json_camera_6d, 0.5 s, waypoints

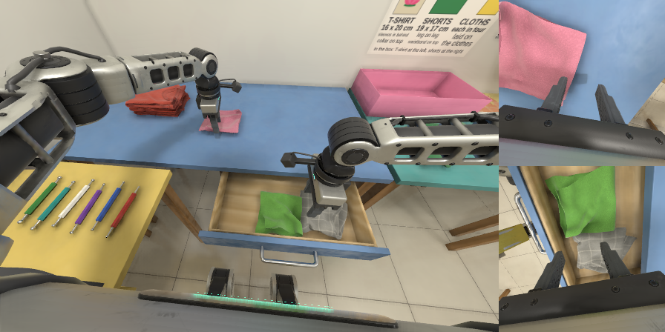R 158 90 429, -2 62 79, 9 -78 61, 58. L -119 -152 610, 2 56 83, 1 83 -56, 47. Base. Head 5 52. Camera 1226, 0 -62 -79
{"right": {"position": [0.158, 0.090, 0.429], "rotation": [-0.996, -0.083, 0.043, 0.091, -0.784, 0.614], "gripper": 0.058}, "left": {"position": [-0.119, -0.152, 0.610], "rotation": [1.000, -0.018, -0.006, 0.012, 0.825, -0.565], "gripper": 0.047}, "base": [0.000, 0.000, 0.000], "head": [0.086, 0.908]}

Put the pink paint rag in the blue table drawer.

{"right": {"position": [0.158, 0.090, 0.429], "rotation": [-0.996, -0.083, 0.042, 0.091, -0.783, 0.615], "gripper": 0.058}, "left": {"position": [-0.122, -0.162, 0.636], "rotation": [0.996, 0.066, -0.061, -0.089, 0.829, -0.552], "gripper": 0.047}, "base": [0.000, 0.000, 0.000], "head": [0.087, 0.907]}
